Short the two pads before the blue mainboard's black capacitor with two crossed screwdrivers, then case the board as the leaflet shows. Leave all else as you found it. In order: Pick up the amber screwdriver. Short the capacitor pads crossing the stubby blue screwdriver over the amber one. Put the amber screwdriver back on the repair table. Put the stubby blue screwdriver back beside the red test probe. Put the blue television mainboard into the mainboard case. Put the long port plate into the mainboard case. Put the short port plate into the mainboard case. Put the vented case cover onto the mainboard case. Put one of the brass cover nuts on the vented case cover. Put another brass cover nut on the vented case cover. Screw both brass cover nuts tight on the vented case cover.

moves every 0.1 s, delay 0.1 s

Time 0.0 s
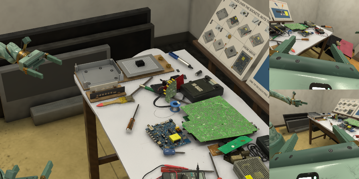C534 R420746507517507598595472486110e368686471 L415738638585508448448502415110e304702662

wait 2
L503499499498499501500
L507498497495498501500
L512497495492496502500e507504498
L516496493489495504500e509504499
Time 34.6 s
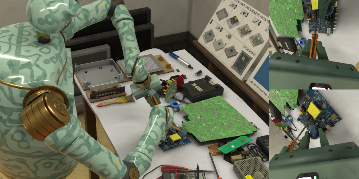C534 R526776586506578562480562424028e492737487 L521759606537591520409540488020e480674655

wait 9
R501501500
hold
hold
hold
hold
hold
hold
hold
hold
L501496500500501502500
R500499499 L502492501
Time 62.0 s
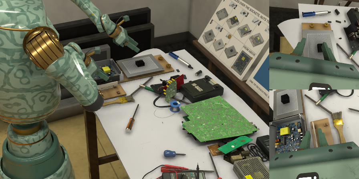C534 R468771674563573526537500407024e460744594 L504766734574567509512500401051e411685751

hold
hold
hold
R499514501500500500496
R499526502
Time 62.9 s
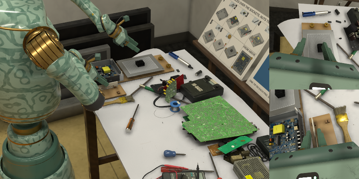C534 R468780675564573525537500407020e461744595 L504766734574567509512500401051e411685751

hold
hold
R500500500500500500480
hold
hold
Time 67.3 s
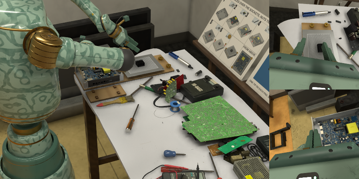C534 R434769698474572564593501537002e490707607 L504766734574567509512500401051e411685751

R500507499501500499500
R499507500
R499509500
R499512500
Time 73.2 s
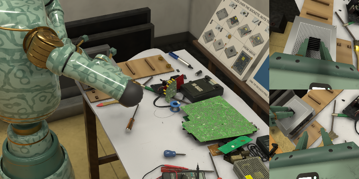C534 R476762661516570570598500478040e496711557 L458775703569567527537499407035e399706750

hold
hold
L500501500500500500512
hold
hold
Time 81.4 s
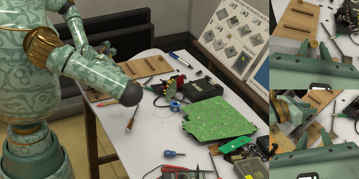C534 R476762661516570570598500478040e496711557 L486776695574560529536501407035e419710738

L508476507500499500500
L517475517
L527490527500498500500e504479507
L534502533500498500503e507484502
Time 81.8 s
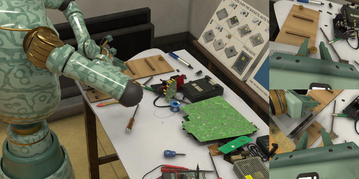C534 R476762661516569570598500478040e496711557 L490769698574561530537501407035e419705740

L536506535500498500500e507488500
L535506535e507491498
L534505535500499500500e509493496
L534505535500498500500e511496493
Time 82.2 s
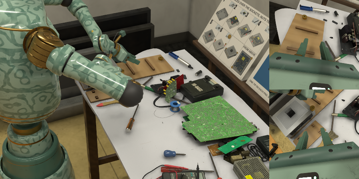C534 R476762661516570570598500478040e496711557 L505771713573561532540501408038e423699740

L535506534e513498490
L535506535500498499500e514500487
L535506535
L534507534500498500503
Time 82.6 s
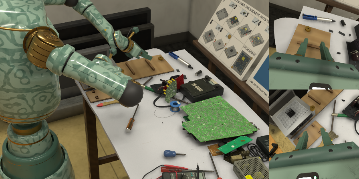C534 R476762661516570570598500478040e496711557 L520774728572560534542501409038e428698736

L534508534500498501500
L526505526500499500500
L513500512
L502499503
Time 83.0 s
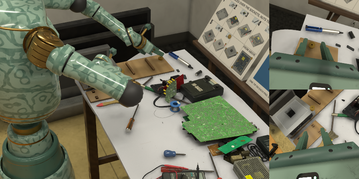C534 R476762661516570570598500478040e496711557 L535777742571561536544501410041e436701726

hold
hold
hold
hold
L500513500500499500495
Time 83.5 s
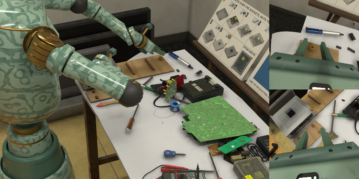C534 R476762661516570570598500478040e496711557 L535777742571560536544501410041e436702725

L501524500
L501523500
L500514500
L499506500
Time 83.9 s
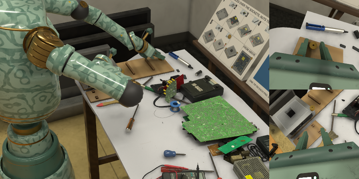C534 R476762661516570570598500478040e496711557 L536784742571560536545501411036e438708719

hold
L499500500
L499500500500500500464
hold
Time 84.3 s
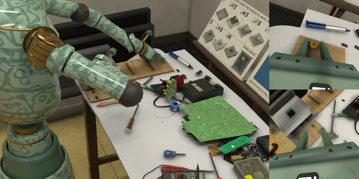C534 R476762661516570570598500478040e496711557 L536786742571560536545501411036e438710717

hold
hold
hold
hold
R502503510493500502500 L499476500
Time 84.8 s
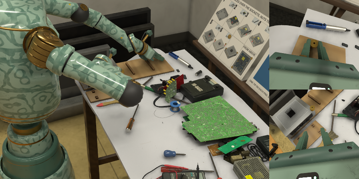C534 R476762661516570570598500478040e496711557 L535786742571560536545501411022e438710717

R505506521487500503500 L494456498500502500500
R506505527484499503500 L477461494500505501500
R505505525483499504500 L459479487500509500500
R505504523483499504500 L450490483499511500500e460483543
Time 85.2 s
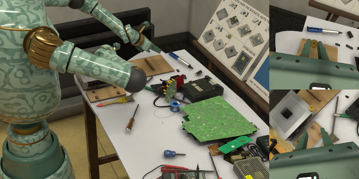C534 R479765670512582556598500479040e500706571 L529773741572561533541501409022e433699731

R506504524483499503500 L448495483499512500500
R506504524483499503500 L447498483500512500500
R506504524483499503500 L446499482500512500500
R505504523483499503500 L446500482500512500500
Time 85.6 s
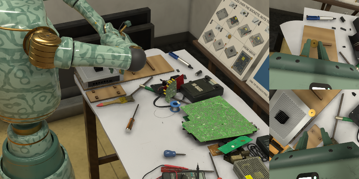C534 R481767680507594534598500481040e500698592 L507771734577561521525501403022e415694747

R505504523483500503500 L446500482499512500500
R506503524484500503500 L445500482499512500500
R506504523484499503500 L445500482500512500500
R504510518487499503500 L446499482500513500500e456496508
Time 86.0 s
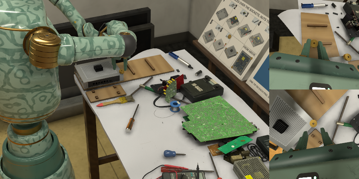C534 R484769690502599510598500482040e491695612 L484770726579561507508501400022e396693755

R503514512492500502500 L445500481499513500500e455494506
R502511505 L445500481499512500500
R502504501499500499500 L445500481500512500500
L445499482500512500500
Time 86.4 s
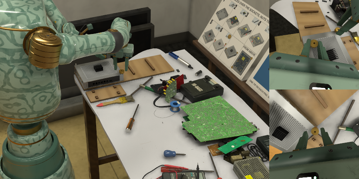C534 R485773695499600499598501483040e479698626 L461770719579561493491500400022e376691758

L445500482500512500500
L450502484500511500500
R500500499 L458504486499510500500
L475504491499506501500
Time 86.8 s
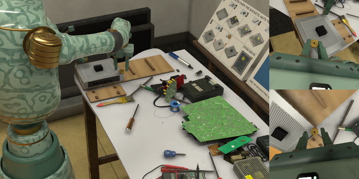C534 R485773695499600499599501483040e479698626 L439770712577560481475501403022e357688756

hold
hold
hold
L494500501
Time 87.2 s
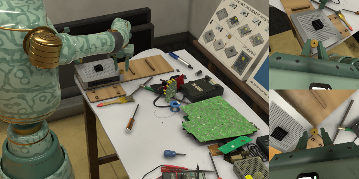C534 R485773695499600499598500483040e479698626 L435771711576561478472500404022e353686755

L488500502
L486501503
L488502502
L493503501500500499500
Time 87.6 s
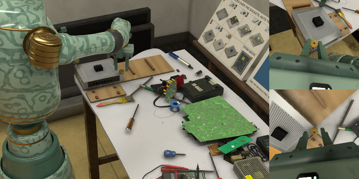C534 R485773695499600499598500483040e479698626 L431771712576561478472500404022e349685754

L498503500
L500504500
L500504500
L500505500
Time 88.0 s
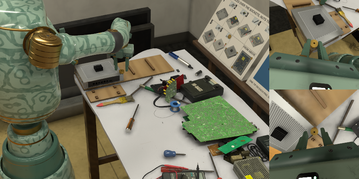C534 R485773695499600499598500483040e479698626 L430773712577560478472500404022e349685754

L500506500
L500504500
hold
hold
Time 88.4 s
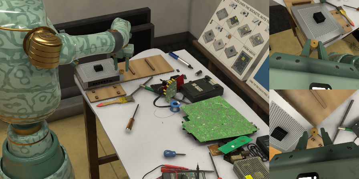C534 R485773695499600499598500483040e479698626 L430775712576560477472500404022e351687754

L500499500500500500513
hold
L499500499
hold
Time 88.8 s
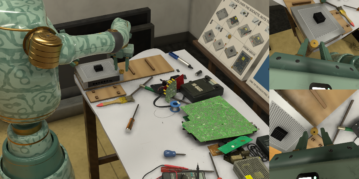C534 R485773695499600499598500483040e479698626 L430775712576560477472500404035e351687754

L500500500501500501503
L501499501502501505500
L501498500503503509500
L502497499504504511500
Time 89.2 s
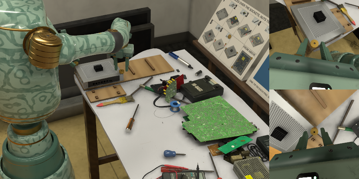C534 R485773695499600499598500483040e479698626 L430775712573565478471500404038e351686754

L502497498504504511500
L501498499504503511500
L501498498504503512500
L501499498505503514500e511501503
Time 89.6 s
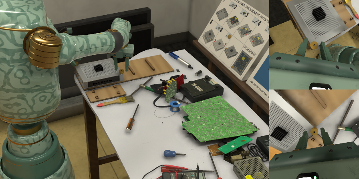C534 R485773695499600499598500483040e479698626 L431774712561576479466501406038e352685755

L500501498505502517500
L498502498506502518500
L499500499506502517500
L499500499506500517500
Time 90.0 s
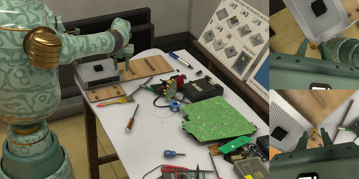C534 R485773695499600499598500483040e479698626 L431774712540590484462500407038e358685756

L498500500507499518500
L497501501507499518500
L496501501507498517500
L496501501507498517500
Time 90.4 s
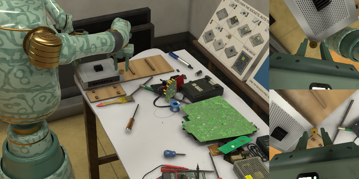C534 R485773695499600499598500483040e479698626 L430775712516598493463499407038e372685758

L496500502506492516500
L498499501503472509500
L499500500501454503500
L499500500500446500500
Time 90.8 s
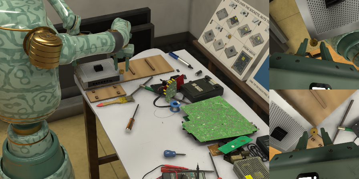C534 R485773695499600499598501483040e479698626 L429775712500600500490500401038e385685758

L500500500500446500500
L500500500500446500500
L500499500500446500500
L500499500500446500500
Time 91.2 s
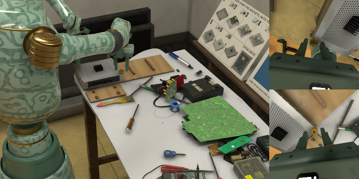C534 R485773695499600499598501483040e479698626 L429775712499600500564500424038e384686758

L500500500500445500500
L500500500500445500500
L499500499500446500500e501499500
L500499499500446500500
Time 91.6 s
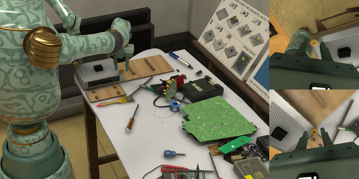C534 R485773695499600499598500483040e479698626 L429775713499600500600501494038e383687758

L500499500500446500500
L499500500500446500500
L499500500500446500500
L500499499500446500500
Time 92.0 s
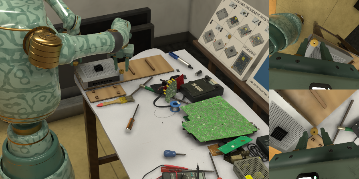C534 R485773695499600499598500483040e479698626 L429775713499600500574500568038e383687758

L500499499500446500500
L500500499500446500500e500499501
L500500500500445500500
L500499500500446500500
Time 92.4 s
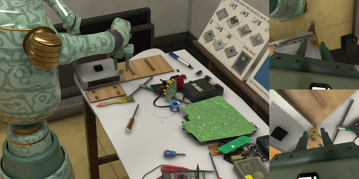C534 R485773695499600499598500483040e479698626 L429775712499600500503500600038e382688758

L499499500500446500500
L499500500500446500500
L500500499500452500500
L500500499500472500500
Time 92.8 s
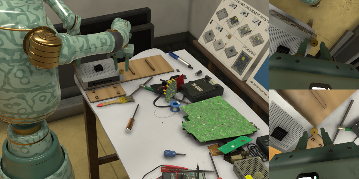C534 R485773695499600499598500483040e479698626 L429775713499600500431499572038e382689758

hold
hold
R499504500500501500495 L500502500500500499496
R500508499500501500493 L500504501500500499494
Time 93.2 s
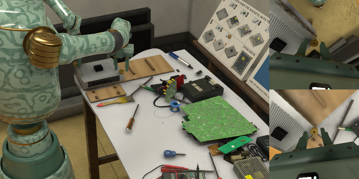C534 R485774695499600499598500483040e479698626 L429775712499600500420499560038e382689758

R499508499 L500505501
R500506499501500500500 L500504501
R500503500
R500501500500504500467 L499500500499504500467
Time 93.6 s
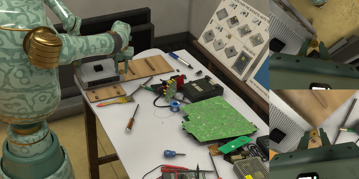C534 R485777694499600500598501482033e478700626 L429777713500600500420500560032e382690758

R499499500500523500500 L499499500499523500500e502496500
R499499500500544500500 L499499500500544499500
R500500500500554500500 L500499500501555499500
R499500500500556500500 L499499500501556500500
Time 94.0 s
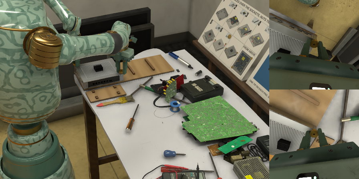C534 R485777694499600500582501442024e478700626 L429777713500600499453501588024e382689758

R499499500500556500500e501493502 L499499500501556500500
R499499500500556500500 L499499500501556500500
R499499500500556500500 L499499500501557500500e504496500
R499499500500556500500 L499499501501556500500
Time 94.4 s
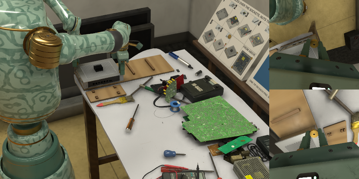C534 R485777694499600500513500401024e478698626 L429777713500600499533501594024e382689758

R499499500500557500500 L499499501501556500500
R499499500500556500500e499494503 L499499501501556499500
R500499500500556500500 L500499500501556499500
R500500500500556500500 L500499501501557499500
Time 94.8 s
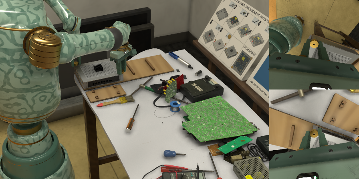C534 R485777694500600500435500424024e478696627 L429777713500600499592500539024e383688758

R500500500500556500500e499494503 L500499500501557499500
R500499500500557500500 L500499501501556499500e502495501
R500499500500557500500e500499501 L500499501501556499500
R500500500500556500500 L500499500501557499500
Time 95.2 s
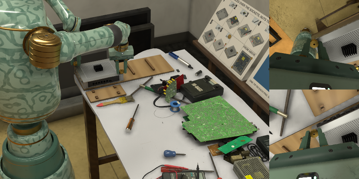C534 R485777695500600500400500497024e478693628 L429777713500600499591500458024e384687758

R500500500500556500500 L501499500501557499500
R500499500500556500500 L501499500500556499500
R500499500500556500500e501502499 L501499500500556500500
R500499500500556500500 L501500499500556499500
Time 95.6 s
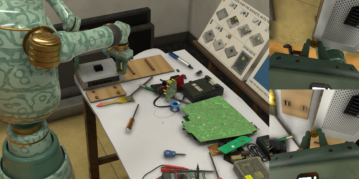C534 R485777695500600500430500572024e477693629 L429777713500600500530500405024e385686758

R500500500500556500500 L501499499500556499500e498504499
R500499500500557500500e500501499 L501499499500556499500
R500499500500557500500 L501499499500556499500
R499500499500552500500 L501499499501553499500
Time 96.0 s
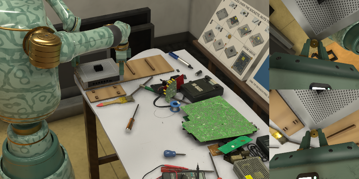C534 R485777695499600499506501600024e478694628 L429777713500600499450499413024e384686758

R499499499500533500500 L501499499500534499500
R499499499500512500500
hold
hold
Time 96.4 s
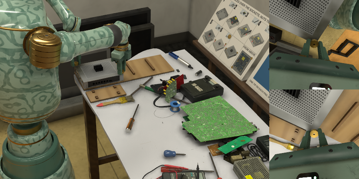C534 R485777695499600500545501589024e478693628 L429777713500600499420500440024e384686758

R499499499500477500510 L500500499500477500510
R499499499500454500507 L500499499500454500507
R500500499500444500500 L500499499500444500500
R500500500500444500500 L500500499499444500500
